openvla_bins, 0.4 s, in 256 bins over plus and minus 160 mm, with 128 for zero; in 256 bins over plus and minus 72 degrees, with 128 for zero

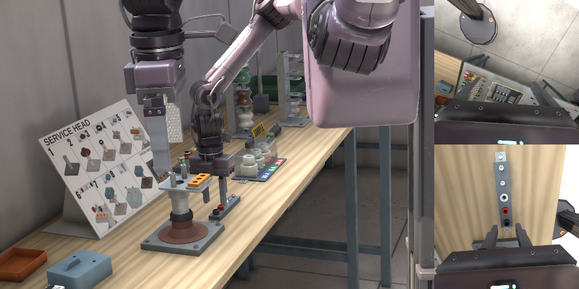R -6 144 1921, 8 95 30, 92 4 -40, 38. L -63 3 951, 8 95 30, -8 31 -95, 110. Base. Camera 1590, -8 -95 -30

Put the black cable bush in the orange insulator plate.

129 135 129 128 128 129 74 128 128 128 128 128 128 255 128 128 128
